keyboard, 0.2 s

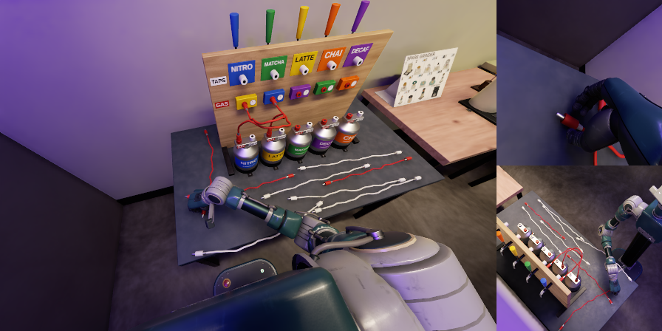R -195 691 239, 2 100 6, -100 2 8, 28, tips 15 26 125, 24 69 125, 6 68 125, -10 41 66, -21 40 60. Base. Head -16 56. Camera 719, 0 83 56, 100 0 0

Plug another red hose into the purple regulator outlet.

> f7 x11 thumb 0 5 0 index 0 -9 0 middle 0 -8 0 ring 0 -1 0 little 0 -1 0
